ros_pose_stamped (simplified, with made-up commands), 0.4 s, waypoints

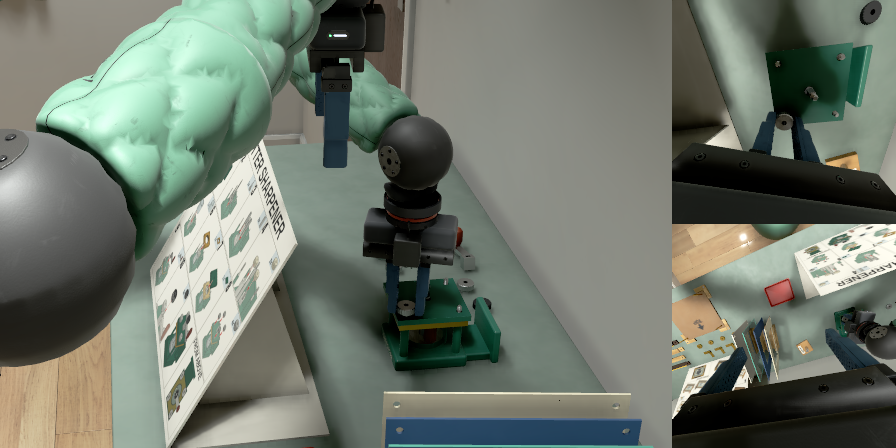R 722 -86 442, 0 0 -100, 0 100 0, 110. L 843 158 98, 0 0 -100, 97 -24 0, 23. Camera 647 -1041 845, 8 88 -46, 100 -7 2
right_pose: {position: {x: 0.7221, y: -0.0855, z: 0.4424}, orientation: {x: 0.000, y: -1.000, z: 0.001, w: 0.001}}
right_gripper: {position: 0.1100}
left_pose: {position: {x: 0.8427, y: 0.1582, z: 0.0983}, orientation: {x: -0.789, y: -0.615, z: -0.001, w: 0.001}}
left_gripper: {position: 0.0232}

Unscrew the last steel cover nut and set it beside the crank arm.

right_pose: {position: {x: 0.7220, y: -0.0854, z: 0.4427}, orientation: {x: 0.000, y: -1.000, z: 0.001, w: 0.001}}
left_pose: {position: {x: 0.8418, y: 0.1597, z: 0.0987}, orientation: {x: -0.436, y: -0.900, z: 0.000, w: 0.001}}
left_gripper: {position: 0.0154}
